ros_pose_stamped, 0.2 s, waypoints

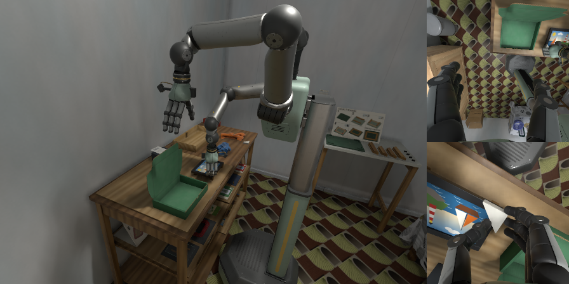R 392 80 81, 1 -4 -100, -54 84 -4, 22, tips 0 -21 145, 23 20 147, 0 18 146, -23 18 146. L 366 447 522, 0 0 -100, 0 -100 0, 126, tips 0 76 145, 23 -74 147, 0 -74 147, -23 -74 147. Base. Camera -23 1080 798, 34 -84 -43, -91 -40 6
right_pose: {position: {x: 0.3918, y: 0.0803, z: 0.0810}, orientation: {x: 0.279, y: -0.960, z: 0.020, w: 0.003}}
right_gripper: {position: 0.0216}
right_thumb: {thumb_x: 0.0000, thumb_y: -0.0210, thumb_z: 0.1450}
right_index: {index_x: 0.0230, index_y: 0.0199, index_z: 0.1471}
right_middle: {middle_x: 0.0000, middle_y: 0.0183, middle_z: 0.1464}
right_ring: {ring_x: -0.0230, ring_y: 0.0178, ring_z: 0.1459}
left_pose: {position: {x: 0.3663, y: 0.4468, z: 0.5223}, orientation: {x: 1.000, y: 0.000, z: -0.001, w: 0.001}}
left_gripper: {position: 0.1261}
left_thumb: {thumb_x: 0.0000, thumb_y: 0.0757, thumb_z: 0.1449}
left_index: {index_x: 0.0230, index_y: -0.0741, index_z: 0.1465}
left_middle: {middle_x: 0.0000, middle_y: -0.0741, middle_z: 0.1465}
left_ring: {ring_x: -0.0230, ring_y: -0.0741, ring_z: 0.1465}
base: {forward: 0.0000, left: 0.0000, turn_left: 0.000}

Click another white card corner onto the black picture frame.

right_pose: {position: {x: 0.3927, y: 0.0803, z: 0.0756}, orientation: {x: 0.279, y: -0.960, z: 0.020, w: 0.003}}
right_gripper: {position: 0.0186}
right_thumb: {thumb_x: 0.0000, thumb_y: -0.0190, thumb_z: 0.1439}
right_index: {index_x: 0.0230, index_y: 0.0174, index_z: 0.1462}
right_middle: {middle_x: 0.0000, middle_y: 0.0178, middle_z: 0.1462}
right_ring: {ring_x: -0.0230, ring_y: 0.0179, ring_z: 0.1459}
left_pose: {position: {x: 0.3664, y: 0.4464, z: 0.5225}, orientation: {x: 1.000, y: 0.000, z: -0.001, w: 0.001}}
base: {forward: -0.0001, left: 0.0000, turn_left: 0.000}
